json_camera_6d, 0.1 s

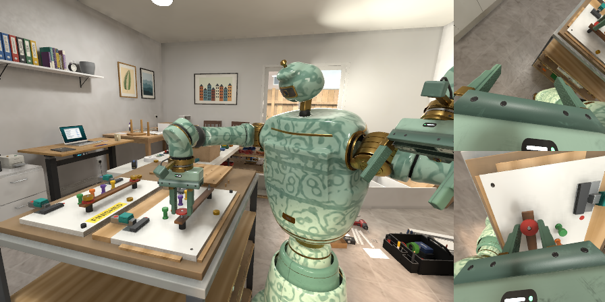R -125 164 617, -3 98 20, -99 -6 15, 34. L 286 57 369, -59 81 2, -23 -19 96, 110. Base. Camera 376, 2 -98 -20
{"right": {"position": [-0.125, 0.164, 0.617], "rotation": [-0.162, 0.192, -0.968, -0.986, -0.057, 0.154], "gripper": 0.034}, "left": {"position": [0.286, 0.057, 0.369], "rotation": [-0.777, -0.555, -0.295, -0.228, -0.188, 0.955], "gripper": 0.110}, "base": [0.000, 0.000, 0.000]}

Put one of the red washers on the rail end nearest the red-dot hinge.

{"right": {"position": [-0.125, 0.172, 0.618], "rotation": [-0.162, 0.192, -0.968, -0.986, -0.057, 0.154], "gripper": 0.025}, "left": {"position": [0.286, 0.057, 0.369], "rotation": [-0.778, -0.555, -0.295, -0.228, -0.188, 0.955], "gripper": 0.110}, "base": [0.000, 0.000, 0.000]}
